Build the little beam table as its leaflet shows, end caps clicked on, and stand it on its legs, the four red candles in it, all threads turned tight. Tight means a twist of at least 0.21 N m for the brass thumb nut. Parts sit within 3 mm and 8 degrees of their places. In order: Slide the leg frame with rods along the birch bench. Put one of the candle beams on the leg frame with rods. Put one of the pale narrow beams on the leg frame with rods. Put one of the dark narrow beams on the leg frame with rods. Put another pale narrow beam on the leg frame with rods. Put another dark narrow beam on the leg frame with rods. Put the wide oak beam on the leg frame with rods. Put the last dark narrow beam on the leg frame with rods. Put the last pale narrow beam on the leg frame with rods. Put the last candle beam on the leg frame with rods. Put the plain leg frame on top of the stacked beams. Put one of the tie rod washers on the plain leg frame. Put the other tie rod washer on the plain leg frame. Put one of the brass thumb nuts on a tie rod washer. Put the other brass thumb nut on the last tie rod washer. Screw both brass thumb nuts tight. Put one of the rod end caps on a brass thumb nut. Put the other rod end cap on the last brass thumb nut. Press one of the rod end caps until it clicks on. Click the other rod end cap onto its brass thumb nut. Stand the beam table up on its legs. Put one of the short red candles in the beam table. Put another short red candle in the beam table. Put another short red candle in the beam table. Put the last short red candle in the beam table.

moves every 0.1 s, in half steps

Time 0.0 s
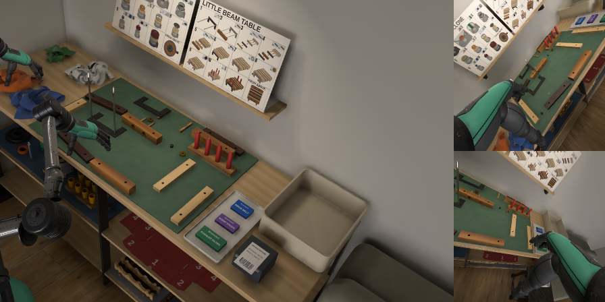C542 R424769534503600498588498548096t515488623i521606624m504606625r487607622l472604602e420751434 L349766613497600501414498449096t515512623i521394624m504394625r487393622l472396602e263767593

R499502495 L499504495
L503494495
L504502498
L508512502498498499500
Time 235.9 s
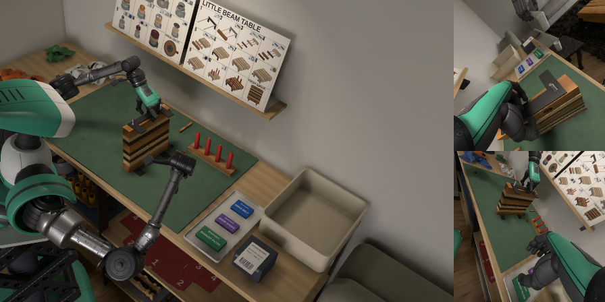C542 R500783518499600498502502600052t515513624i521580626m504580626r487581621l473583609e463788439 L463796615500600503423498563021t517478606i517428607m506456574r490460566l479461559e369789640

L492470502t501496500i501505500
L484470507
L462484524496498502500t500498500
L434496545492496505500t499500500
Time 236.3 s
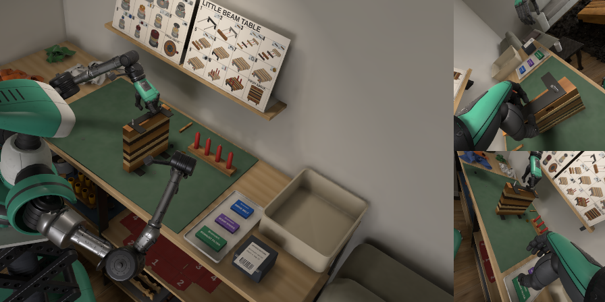C542 R500783518499600499502501600052t515513624i521580626m504580626r487581621l473583609e463788439 L460790617500600503422498563015t517474606i518433607m506456574r490460566l479461560e368787640

L413516560487494506500i500503499
L404534564483490509500t501500500i499501500e444510509
L405556562478488513500t501498499i500502499e441512505
L407576554477488515500t501499500i500499501e442514500
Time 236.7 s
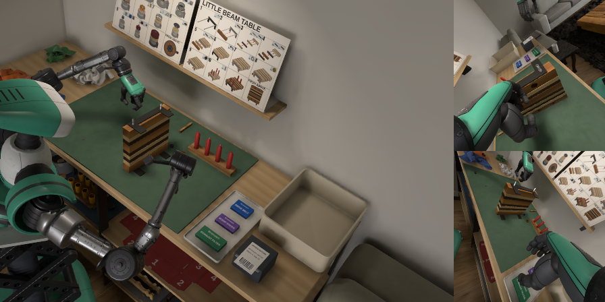C542 R500782518499600499502501600052t515513624i521580626m504580626r487581621l473583609e463788439 L443796628493599492419499559013t517473606i517434607m506456574r490460566l479461560e349787643

L410592542477490515500e442512496
L411600533479490511500
L409602525483490509500
L408604518486492508500
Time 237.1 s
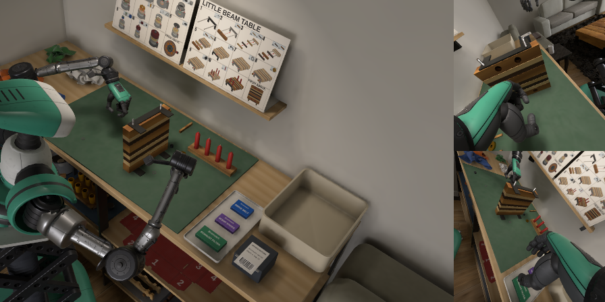C542 R500783518499600499502501600052t515513624i521580626m504580626r487581621l473583609e463788439 L426815635485596478415500553013t518473606i518434608m506456574r490460566l479461560e327782640

L405602511489494507500
L404600508491498504500
L402594505495500501500
L400590504
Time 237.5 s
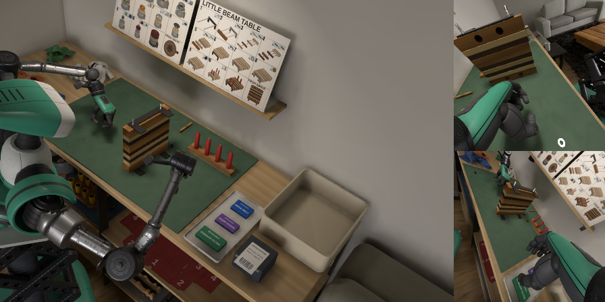C542 R500783518499600498502502600052t515513624i521580626m504580626r487581621l473583609e463788439 L409835637482594470413500550013t518473606i518434608m506456574r490460566l479461560e315768635

L404580501
L417568500
L436550499
L456534500
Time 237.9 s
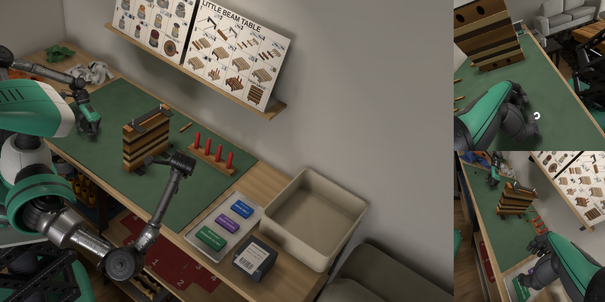C542 R500783518499600498502502600052t515513624i521580626m504580626r487581621l473583609e463788439 L393848637483594470413500550013t518473606i518434608m506456574r490460566l479461560e311761631

L473518498
L485508498
hold
hold
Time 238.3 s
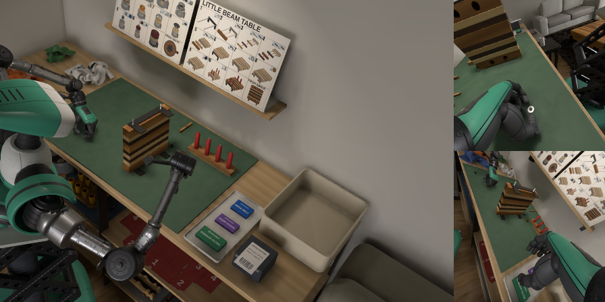C542 R500783518499600498502502600052t515513624i521580626m504580626r487581621l473583609e463788439 L390851638483594471413500550013t518473606i518434608m506456574r490460566l479461560e311761630

hold
hold
hold
L496502495
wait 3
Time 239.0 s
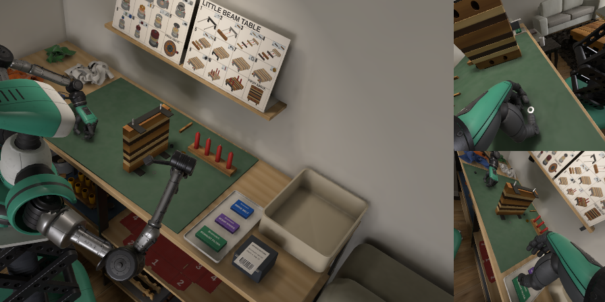C542 R500783518499600498502502600052t515513624i521580626m504580626r487581621l473583609e463788439 L390851637482594471413500550013t518473606i518434608m506456574r490460566l479461560e311761631

L498508496
L501516494
L501520494
L498520496
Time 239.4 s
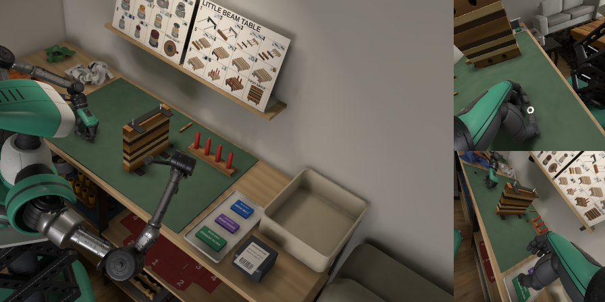C542 R500783518499600498502502600052t515513624i521580626m504580626r487581621l473583609e463788439 L391853637482594471414499550013t518473606i518434608m506456574r490460566l479461560e312762631

L495516497
L492510498
L492510498
hold
L492508498498500499500t499500501
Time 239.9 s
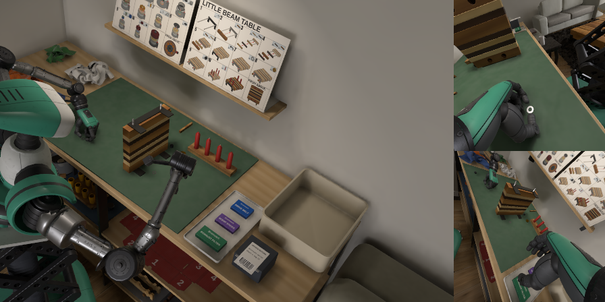C542 R500783518499600499502501600052t515513624i521580626m504580626r487581621l473583609e463788439 L391854637483594471414500550013t518473606i518434607m506456574r490460566l479461560e312763632

Li499500501
hold
Lt499500501
L494510499t500495500i501505500
hold
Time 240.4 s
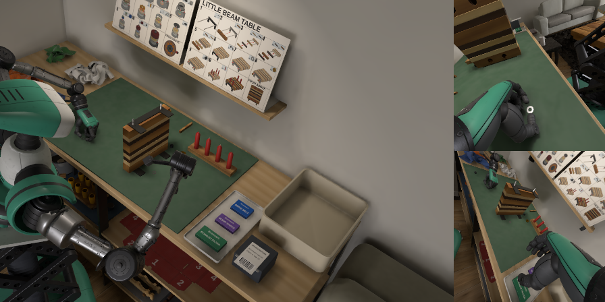C542 R500783518499600499502501600052t515513624i521580626m504580626r487581621l473583609e463788439 L391854637483594470413500550012t518473606i518435608m506456574r490460566l479461560e312763632

hold
Li500505500
Li500505500
hold
